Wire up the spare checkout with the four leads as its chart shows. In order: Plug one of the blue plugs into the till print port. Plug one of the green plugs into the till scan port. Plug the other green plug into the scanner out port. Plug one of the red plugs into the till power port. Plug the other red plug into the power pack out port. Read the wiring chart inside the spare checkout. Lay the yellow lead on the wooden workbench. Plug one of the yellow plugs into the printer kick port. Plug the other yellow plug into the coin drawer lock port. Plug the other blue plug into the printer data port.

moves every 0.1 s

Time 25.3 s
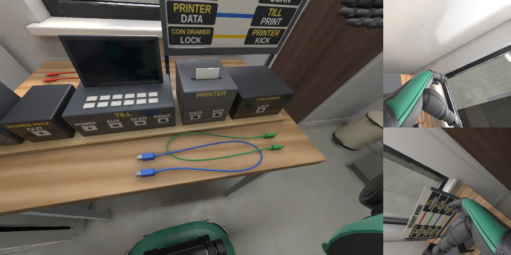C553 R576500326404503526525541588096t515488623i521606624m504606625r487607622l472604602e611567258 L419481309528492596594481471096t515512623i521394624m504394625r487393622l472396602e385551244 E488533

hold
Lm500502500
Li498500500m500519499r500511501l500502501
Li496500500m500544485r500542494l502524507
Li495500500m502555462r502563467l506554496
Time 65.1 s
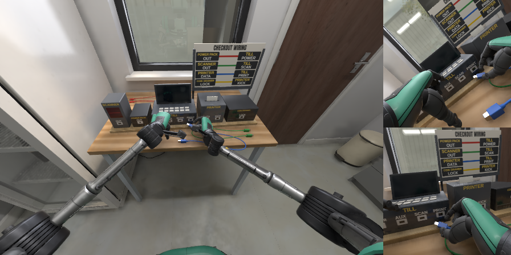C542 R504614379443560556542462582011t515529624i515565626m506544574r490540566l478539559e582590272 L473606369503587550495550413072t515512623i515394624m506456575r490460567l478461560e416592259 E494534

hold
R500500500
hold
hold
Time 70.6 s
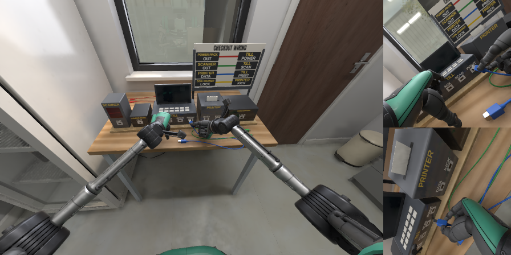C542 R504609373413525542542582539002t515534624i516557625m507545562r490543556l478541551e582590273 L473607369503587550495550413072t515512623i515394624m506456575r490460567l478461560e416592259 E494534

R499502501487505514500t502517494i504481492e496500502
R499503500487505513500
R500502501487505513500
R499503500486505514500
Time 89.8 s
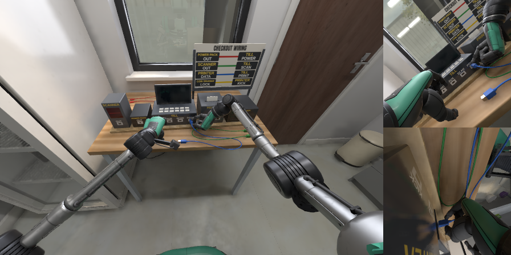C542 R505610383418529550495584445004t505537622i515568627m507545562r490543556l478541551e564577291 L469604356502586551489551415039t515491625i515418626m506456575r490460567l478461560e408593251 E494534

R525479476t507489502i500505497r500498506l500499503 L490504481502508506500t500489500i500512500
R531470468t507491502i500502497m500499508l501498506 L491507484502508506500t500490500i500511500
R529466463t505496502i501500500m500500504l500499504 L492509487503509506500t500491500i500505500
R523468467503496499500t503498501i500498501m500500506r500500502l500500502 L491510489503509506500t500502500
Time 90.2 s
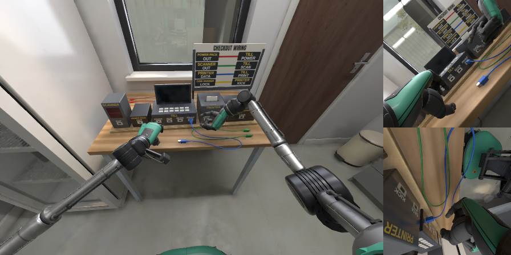C542 R516598370419528551495584446015t513526624i515570625m507544570r490541562l478540556e577582283 L465607350501584554474553419021t515479625i516429626m506456575r490460567l478461560e399590245 E494534

R518475476508492497500m500500502r500500502l500500502 L490510490502509506500t501492498i501511498m500500498r500500498l501500498
R514484487513490496500i500498500m500500502r500500502 L490510490502510507500t500498500i499502500m500500499r500500499l501500500
R512491496516489496500m499500502r500500502 L490509490503510507500t500493499i500505499l500500499
R510496500516489495500t501500500r500500502l501500502 L491509489503510507500t501484496i502513496m500500498r500500498l500500498
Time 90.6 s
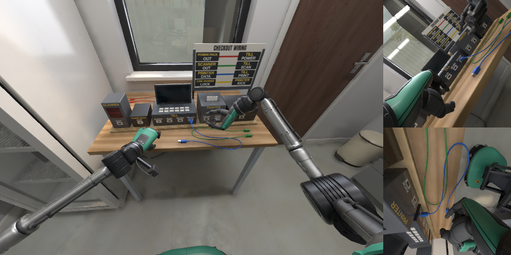C542 R521592365414524544507592462015t514526624i515568625m506543573r490541565l478540558e585583278 L461611346501582557459553425014t515474624i516435625m506456573r490460565l479461559e392585240 E494534

R509497501516488495500m500500502 L491507489503509506500t499500500i499497500m500500501r500500501l500500501
R509497501516489495500 L491507489502509506500r500500501l500500501
R509496501517489495500 L490506490502509506500t499509502
R509496500517489494500 L490505490503510507500
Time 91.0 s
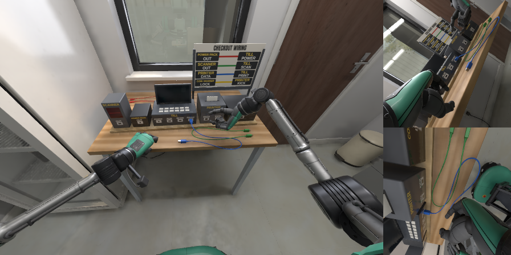C542 R525591365409522535518597486015t515526624i515568625m507543574r490541566l479540559e589582276 L457613342501580560446551433016t515475624i515431625m506456574r490460566l478461560e386579236 E494534

R509496500516488494500 L491504489503510507500
R508497499515488493500 L491504489503509506500
R508497498515488493500 L491504490502509506500
R507498497515489492500 L490504490502509507500
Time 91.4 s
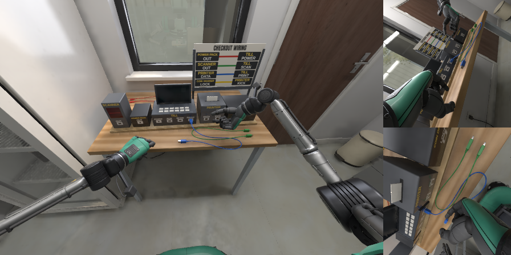C542 R528590365406524525528596510015t515526624i515568625m507543574r490541566l479540559e592581274 L453615338502578563433548443017t515476624i515431625m506456574r490460566l478461560e381573233 E494534

R508498498515489492500 L490504489503510507500
R507498497514488492500 L491504489503510506500
R507498497514488492500 L490503489502509506500
R507498497514488492500 L490501490502509506500
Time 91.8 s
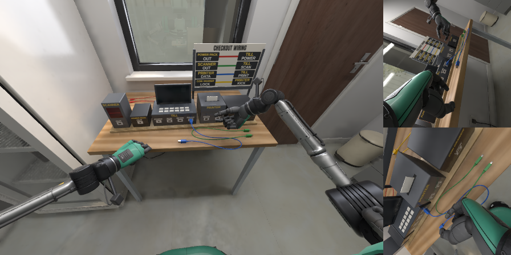C542 R531589363406531515535588534015t515526624i515568625m507543574r490541566l479540559e596580272 L449616334503575566422543454017t515476624i515431625m506456574r490460566l478461560e377566230 E494534

R507497497515488492500 L491500489503510507500
R507497497514488492500 L491500489503510507500
R507498496513487491500 L491499489503509507500
R507499496513487491500 L490499490502509506500
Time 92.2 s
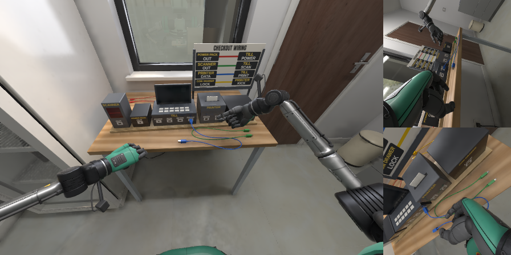C542 R534589361409541505536575556015t515526624i515568625m507543574r490541566l479540559e599579270 L446616330505573568413537467017t515476624i515431625m506456574r490460566l478461560e374558229 E494534

R507500496513487491500 L490499490502510506500
R507500496513488490500 L490498490503510506500
R506499496513488490500 L490498489503509507500
R506499495513488490500 L491498489502509507500
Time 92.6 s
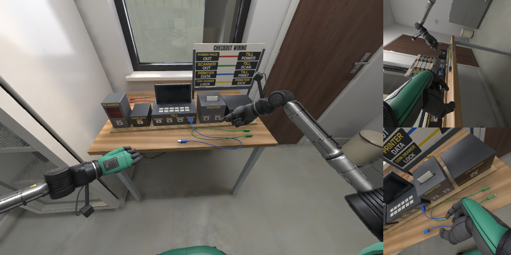C542 R537589360415552498534558574015t515526624i515568625m507543574r490541566l479540559e602577268 L442615326508571570407530480017t515476624i515431625m506456574r490460566l478461560e372551228 E494534

R506499495512487490500 L491497489502509507500
R507499495512487490500 L491497489503510506500
R507500496512487490500 L490497489503510506500
R506500495512487490500 L490496489502509506500
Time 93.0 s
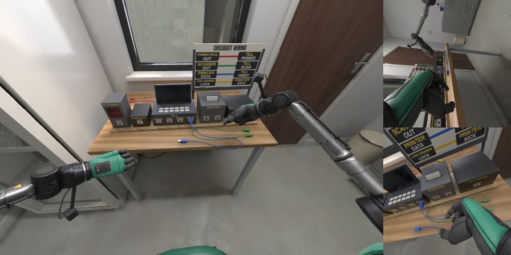C542 R540590358424565493526540588015t515526624i515568625m507543574r490541566l479540559e605575266 L438614322511569572403522494017t515476624i515431625m506456574r490460566l478461560e371545225 E494534

R506500495512487489500e510492495 L490494489502509507500
R506500496511488489500 L490493489502509507500
R507500496511488489500 L490493490503510507500
R507499496511487489500 L490492490503510506500
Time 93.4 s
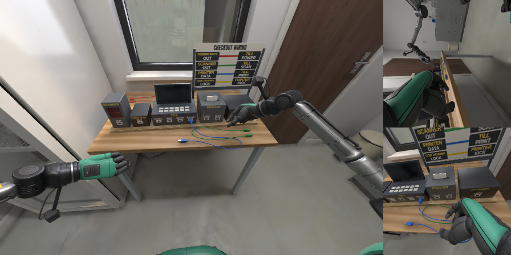C542 R542590356436577492515523596015t515526624i515568625m507543574r490541566l479540559e609572264 L434611318514567573401513507017t515476624i515431625m506456574r490460566l478461560e371541221 E494534

R507500496511487489500 L490492490503510506500
R506500495511487489500 L491493490502509506500
R506501495511487489500 L492494491502508506500
R506501495510488489500 L493494492502507505500
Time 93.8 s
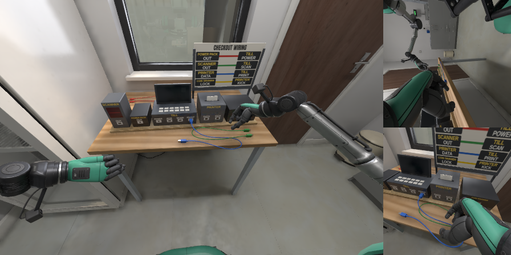C542 R546591354451587494499507600015t515526624i515568625m507543574r490541566l479540559e611570262 L431608314517566573402504520017t515476624i515431625m506456574r490460566l478461560e371538218 E494534

R505501496509490491500 L493494493502506505500
R504500497506493494500 L495496495501505504500
R502500499503496497500 L497498497
hold
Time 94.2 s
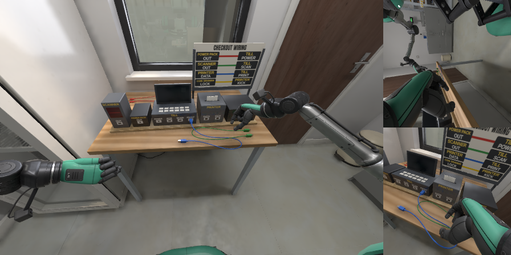C542 R547591353458591496490500600015t515526624i515568625m507543574r490541566l479540559e613568260 L429607312519566573403500525017t515476624i515431625m506456574r490460566l478461560e371536216 E494534

hold
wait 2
Rt500496501i500505501
Rt500484502i499517502
Rt500471501i500526501
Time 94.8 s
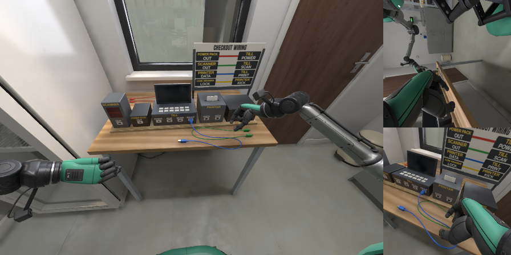C542 R547591353458591496491500600023t515521626i515575627m507543574r490541566l479540559e613568260 L429607312519566573403500525017t515476624i515431625m506456574r490460566l478461560e371536216 E494534

Rt500468498i500530497
Rt500477496i501521496
hold
hold
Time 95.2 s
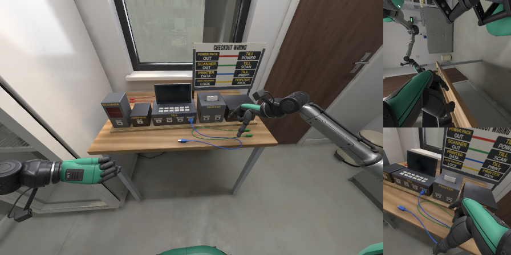C542 R547591353458591496491500600070t515489623i515605624m507543574r490541566l479540559e613568260 L429607312519566573403500525017t515476624i515431625m506456574r490460566l478461560e371536216 E494534

hold
hold
hold
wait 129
R491505501500503498500t500508502i500491502
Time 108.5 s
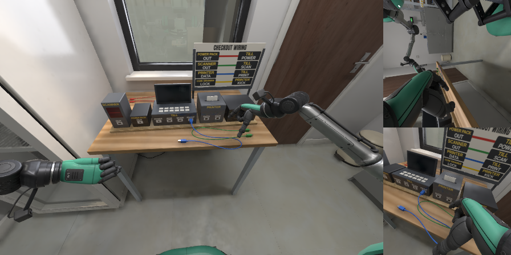C542 R547591353458591496491500600071t515488623i515606624m507543574r490541566l479540559e613568260 L429607312519566573403500525017t515476624i515431625m506456574r490460566l478461560e371536216 E494534

R482511502499506496500t500514502i500485502
R476515503499508495500t500515500i499483497
R476515504500509494500t500512495i500487492
R477515504500509494500t500510489i500489484
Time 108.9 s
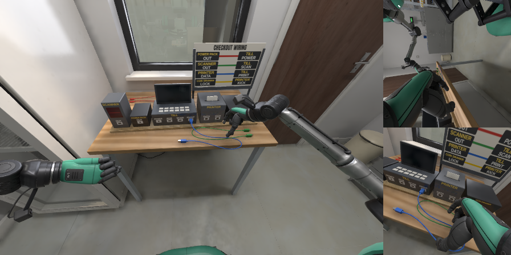C542 R538597355464593499502501600043t515506622i515584619m507543574r490541566l479540559e608573265 L429607312519566573403500525017t515476624i515431625m506456574r490460566l478461560e371536215 E494534

R477514504499509494500t501511484i501490486
R477514504499508495500t501510487i501490491
R476515504500508495500t501512492i502490497
R477515504500508494500t501510497i501489500
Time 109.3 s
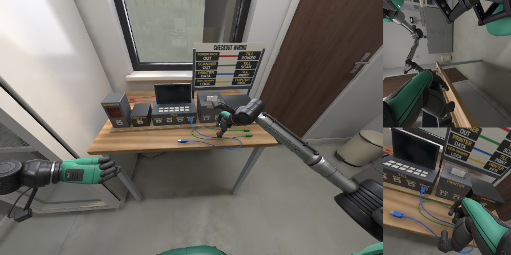C542 R529603357471596502514502599022t516520607i517571607m507543574r490541566l479540559e599578271 L429607312519566573403500525017t515476624i515431625m506456574r490460566l478461560e371536216 E494534

R477515504499509494500t501511499i501488500
R477514504499509495500t501508500i501495500
R477515504500508495500i501495500
R477514504500508494500t500505500
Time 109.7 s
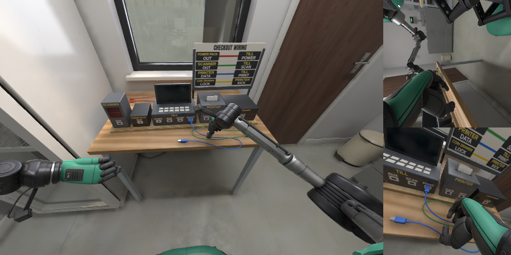C542 R521609358479598504525502597008t518530607i518562608m507543574r490541566l479540559e589582276 L429607312519566573403500525017t515476624i515431625m506456574r490460566l478461560e371536216 E494534

R476515504499508494500t499496499i500496499
R477514504499508495500t500504497i501491496m500500498r500500498l500500498
R479514503500508495500t501502500i499500500m499500500r500499500l500499500
R487508502t501502501i500503501m500500501r500500501
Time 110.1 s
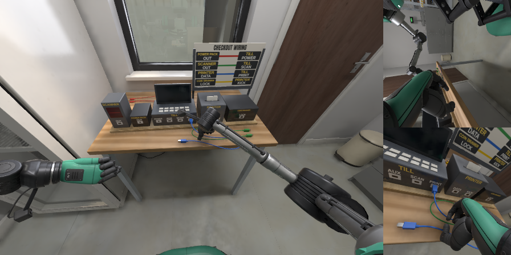C542 R512615360486599505536500593003t518533606i519557607m506543573r490540565l479539559e577584281 L429607312519566573403500525017t515476624i515431625m506456574r490460566l478461560e371536215 E494534

Rt500500501i499503502l500500501
R500500500t500501501i500502501
R500500499500500500500t500501500 L501499500
Rt500501500
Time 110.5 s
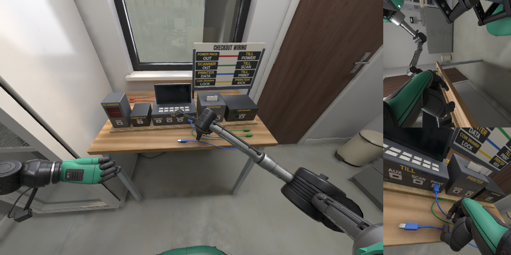C542 R512615360487599505537500593004t518533607i518561608m507543574r490541566l478539559e575585282 L429607312519566573403500525017t515476624i515431625m506456574r490460566l478461560e371536216 E494534

hold
R500504501e502498501
R501511501500499500500
R502517502500498500500
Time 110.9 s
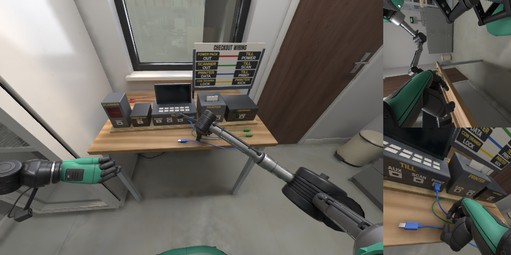C542 R512618360487599505536500593004t518533606i518561608m507543574r490541566l478539559e575584282 L429607312519566573403500525017t515476624i515431625m506456574r490460566l478461560e371536216 E494534

R502519502500498500500
R502515505500498500500
R503509507
R502504507
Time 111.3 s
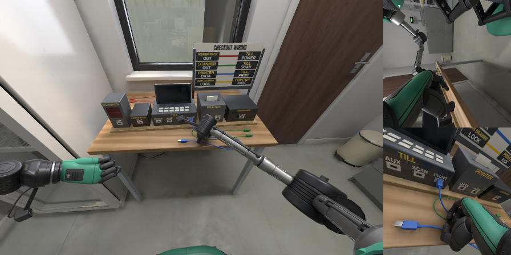C542 R513624362487599504534500594004t518533606i518561608m507543574r490541566l478539559e575585281 L429607312519566573403500525017t515476624i515431625m506456574r490460566l478461560e371536216 E494534

R502505505
R501505502
hold
R500500500
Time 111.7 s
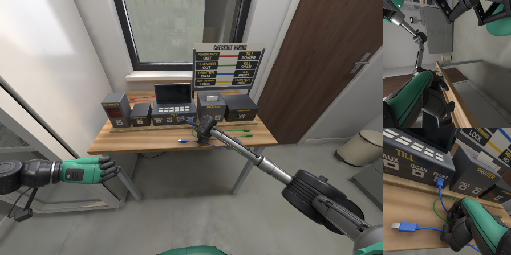C542 R513625363487599505534500594004t518533606i518561608m507543574r490541566l478539559e575586281 L429607312519566573403500525017t515476624i515431625m506456574r490460566l478461560e371536216 E494534

hold
hold
Ri499500500
R500501500
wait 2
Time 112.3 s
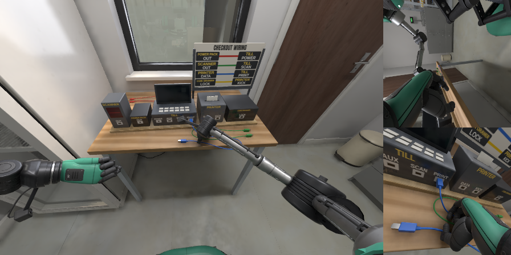C542 R513625363487599505534500594004t518533606i518561608m507543574r490541566l478539559e575586281 L429607312519566573403500525017t515476624i515431625m506456574r490460566l478461560e371536216 E494534

hold
hold
Ri500500499
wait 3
R500501500
Ri500500501
Ri499500501
hold
hold
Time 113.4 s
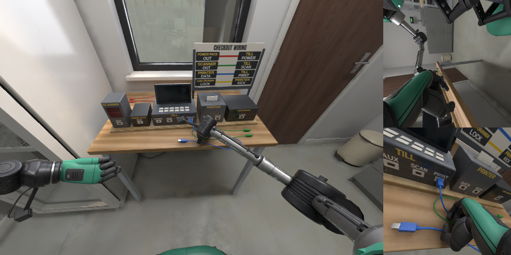C542 R513625364487599505534500594003t518533606i518560608m507543574r490541566l478539559e575586281 L429607312519566573403500525017t515476624i515431625m506456574r490460566l478461560e371536216 E494534

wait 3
R501501500
Ri499501500
hold
hold
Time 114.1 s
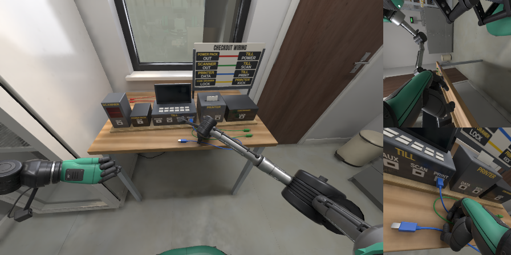C542 R513626364487599505534500594004t518533606i518561608m507543574r490541566l478539559e575586281 L429607312519566573403500525017t515476624i515431625m506456574r490460566l478461560e371536216 E494534

Rt499500500
hold
hold
hold
Rt500504500i500495500
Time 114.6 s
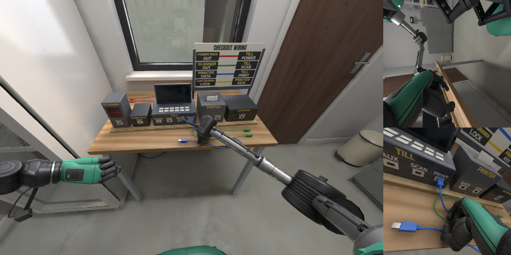C542 R513626364487599505534500594004t517533606i518561608m507543574r490541566l478539559e575586281 L429607312519566573403500525017t515476624i515431625m506456574r490460566l478461560e371536216 E494534

hold
Rt500504500
Ri501495500
Ri501495500
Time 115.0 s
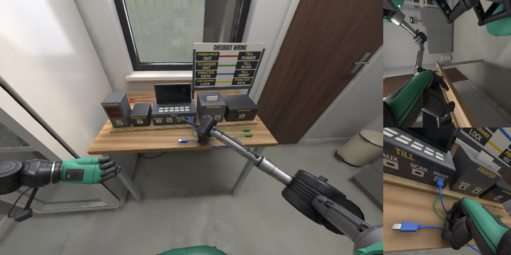C542 R513626364487599505534500594000t517537606i519556608m507543574r490541566l478539559e575586281 L429607312519566573403500525017t515476624i515431625m506456574r490460566l478461560e371536216 E494534

Rt500502500i501495500
Rt500502500i500495499
Rt500504500i500495499
Rt500504500
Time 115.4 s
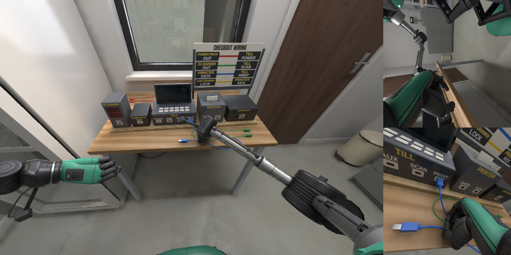C542 R513626364487599505534500594000t517538607i519552609m507543574r490541566l478539559e575586281 L429607312519566573403500525017t515476624i515431625m506456574r490460566l478461560e371536216 E494534

Rt500500499i500499499
Rt501504497i501495497m500500499r500500499
Rt501508495i502492494m500500497r500500497l501500497
Rt501511494i502490493
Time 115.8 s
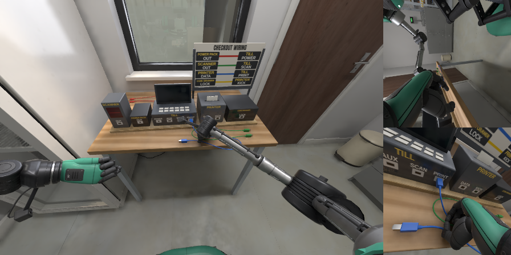C542 R513626364487599505534500594000t518538607i519551608m507543573r490541565l479539559e575586281 L429607312519566573403500525017t515476624i515431625m506456574r490460566l478461560e371536216 E494534

Rm500500497r500500497
Rm500500497r500500497l501500498
Rm500500497l501500498
Rm500500497r500500497l500500498
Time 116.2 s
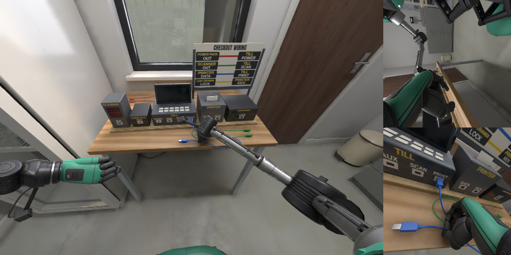C542 R513626364487599505534500594000t518539607i520551608m507544569r490540561l479539555e575586281 L429607312519566573403500525017t515476624i515431625m506456574r490460566l478461560e371536216 E494534

Rm500500497r500500497l500500498
Rm500500497l500500498
R500499500m500500497r500501497l500501498
R499496498m500500497l500501498
